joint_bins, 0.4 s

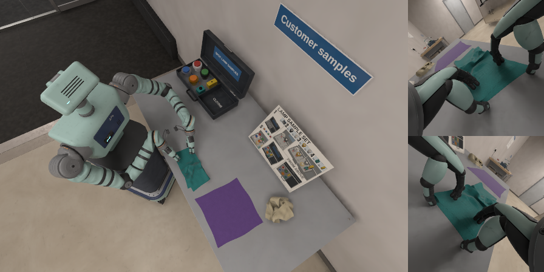R joints 33 -2 -68 96 35 -135 155, 346 85 14, 13 16 -98, 87 -48 4, 52, tips 13 7 104, 17 72 105, 4 72 105. L joints 18 42 -29 107 78 -69 11, 409 155 14, -12 -16 -98, -69 72 -4, 41, tips 13 -13 104, 18 -66 105, 4 -67 105. Torso joints 296. Base. Camera 696 -250 1207, -18 40 -90, 93 37 -2

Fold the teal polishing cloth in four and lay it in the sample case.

128 128 128 128 128 128 128 107 128 140 127 128 121 128 128 124 128 128 126 128 126 127 130 126 112 128 127 128 128 129 128 128 129 129 128 128 128 128
